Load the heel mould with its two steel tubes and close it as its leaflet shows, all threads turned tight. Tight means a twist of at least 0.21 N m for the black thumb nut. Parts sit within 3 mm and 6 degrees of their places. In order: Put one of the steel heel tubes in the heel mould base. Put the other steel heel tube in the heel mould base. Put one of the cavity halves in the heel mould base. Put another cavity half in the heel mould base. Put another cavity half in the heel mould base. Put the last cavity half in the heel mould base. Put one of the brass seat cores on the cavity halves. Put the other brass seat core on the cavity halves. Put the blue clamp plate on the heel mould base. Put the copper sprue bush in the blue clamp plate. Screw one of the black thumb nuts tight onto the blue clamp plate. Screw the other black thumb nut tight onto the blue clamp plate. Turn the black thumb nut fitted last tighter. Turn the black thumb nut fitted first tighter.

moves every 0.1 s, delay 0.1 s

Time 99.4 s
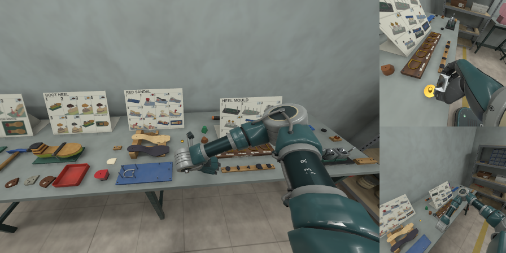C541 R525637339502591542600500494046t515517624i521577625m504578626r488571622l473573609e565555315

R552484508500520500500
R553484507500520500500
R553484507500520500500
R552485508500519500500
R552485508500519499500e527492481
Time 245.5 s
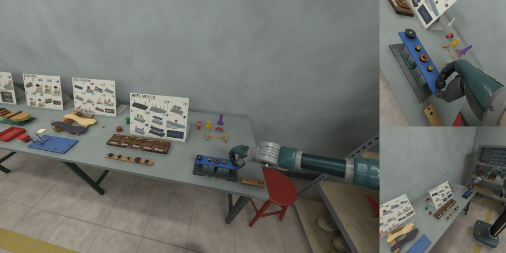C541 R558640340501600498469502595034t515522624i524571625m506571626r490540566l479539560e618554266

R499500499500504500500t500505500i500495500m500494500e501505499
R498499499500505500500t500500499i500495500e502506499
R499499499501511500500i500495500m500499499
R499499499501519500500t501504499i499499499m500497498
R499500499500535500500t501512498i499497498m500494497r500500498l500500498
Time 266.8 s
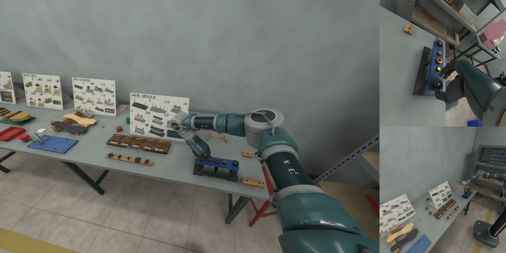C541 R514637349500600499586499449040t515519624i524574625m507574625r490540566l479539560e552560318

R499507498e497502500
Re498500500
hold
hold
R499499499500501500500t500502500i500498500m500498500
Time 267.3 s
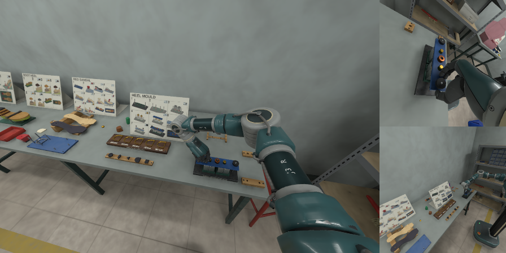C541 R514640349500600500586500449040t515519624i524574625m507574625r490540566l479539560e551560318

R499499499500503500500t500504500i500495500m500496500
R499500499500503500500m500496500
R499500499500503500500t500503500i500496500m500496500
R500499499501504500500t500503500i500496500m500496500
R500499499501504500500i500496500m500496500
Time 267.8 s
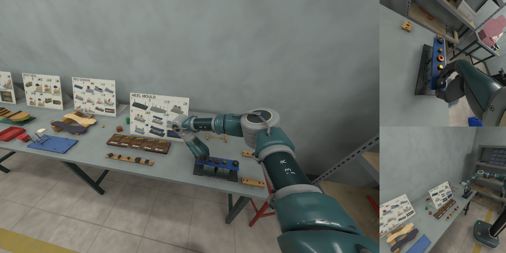C541 R514640349500600500583500445031t515523624i524568625m507569625r490540566l479539560e551560318

R499499499500504500500t500503500i500496500m500496500
R499500499500504500500i500495500m500496500
R499500499500503500500t500499500i499500500m499500500
R499500499500504500500t501511498i499494499m499494498r500500498l500500499
R499500499500506500500t502524493i498489496m499489495r500500497l501500497
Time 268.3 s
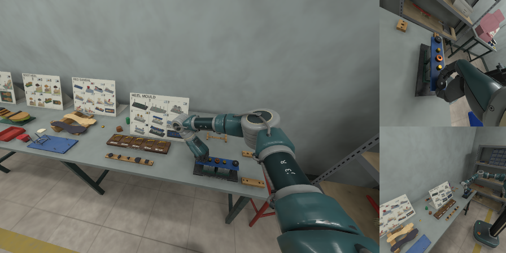C541 R514640349500600500579500439027t515524624i524565626m506566625r490540566l479539560e551561318

R499500498500511500500t504532488i498484494m499485493e496498501
R499499498500526500500r500500497l501501497
R499499498500540501500t504531488i497484494m500483493r500500497l501500498e504504499
R498499497500547501500i497485495l500500498
R498499497500549501500t508530488r500500497l500500498
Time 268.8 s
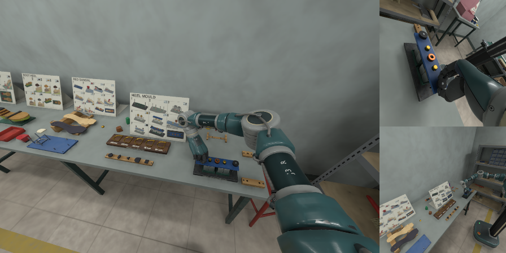C541 R514640349500600500545500411021t510528623i524562624m507566625r490540561l479540555e551561317

R497499498500549501500t511531488m498481492l500500498
R497499498500549501500
R497499499501549501500t514531488r500501497l500501498
R497499499501546501500
R497499500501530501500t516531487
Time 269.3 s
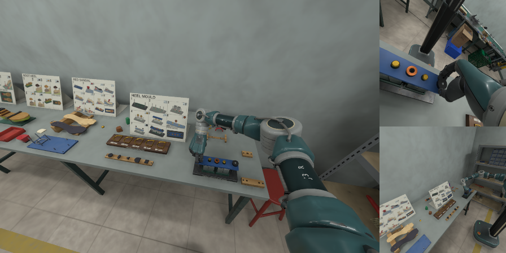C541 R514640348501600500461500408021t508528623i525560625m508567625r490541558l479540553e564565315

R497499501500513501500
R497499501t517532487i497488495m497480491r499501499l500501499
hold
Rt513524493i497491497m498484494
Rt504508499i498496499m501495499r501500500
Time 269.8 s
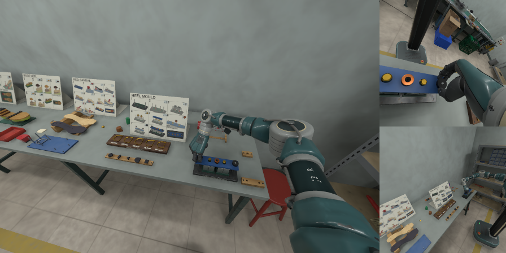C541 R514640349501600499445500416020t510528623i526561625m505566625r490542556l478542551e570565312

R498498500t499499500i499500500m502501500r501499501l500499501
R498498500t499499500i499500500m502502500
Rt500498500i499501500m501502500
Rt500498500i499501500m501502500
R498497500t502495500i500507500m501505500r500500501l501500501
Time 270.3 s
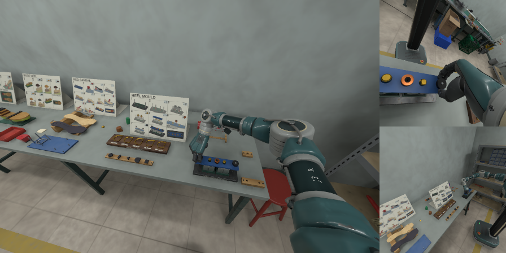C541 R514640349501600499445500417026t508525623i526563625m507569626r491541557l478541552e571565312

R498490500t504490500i499514499m500511499r500500504
R499482498501500500500t505492501i498515499m499508500r500499504l501499505
R501473493t504495501i498509500m499504500r499500506
R503466488i499502500l500499503
R504461481t502500500i500498501r499501503l500500502
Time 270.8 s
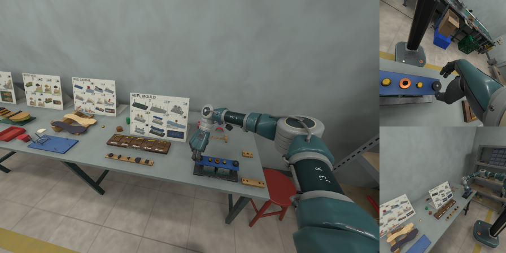C541 R514631347500600500444500417048t513516624i524579625m507578625r490540563l479540557e574561311

R505461476r500500502l500500502
R505465475r500500502
R504470477
R502477482l500500501
R501484488
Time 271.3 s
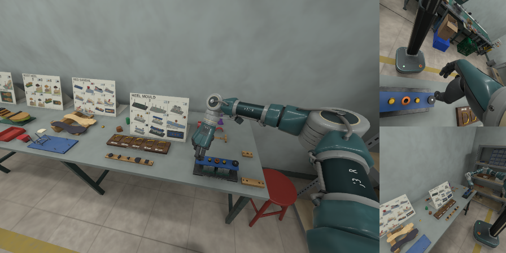C541 R516613336500600501444501417046t515516624i524577626m507578625r490540566l479540559e585552306

R500492494
R500497497
hold
hold
hold
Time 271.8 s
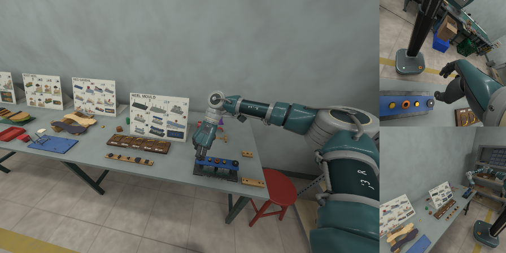C541 R517610334500600500444500417046t515516624i524577626m507578625r490540566l478539559e587550304

hold
hold
hold
hold
hold
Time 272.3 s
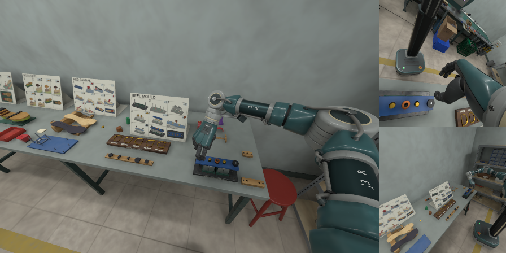C541 R517610334500600500444500417046t515516624i524577626m507578625r490540566l478539559e587550304

done
